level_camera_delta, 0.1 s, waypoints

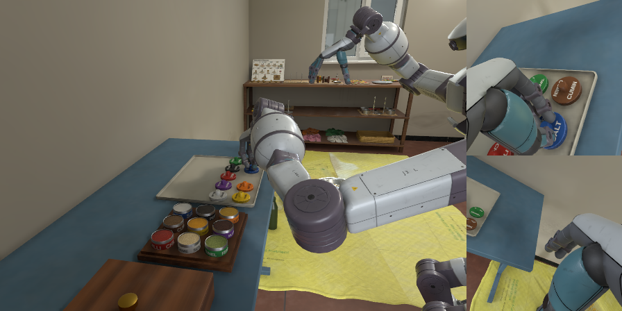R 397 148 1272, 0 100 0, -91 0 41, 119, tips 21 -14 152, 30 130 154, 6 130 155. L 62 431 1058, 0 100 0, 56 0 -83, 5, tips 22 -45 153, 34 -71 154, 9 -70 154. Base. Camera 1265, -1 35 94, 100 2 0

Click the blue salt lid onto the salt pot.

R500500500 L500470490500500500495t501492498i499505498m500504498 B500500500
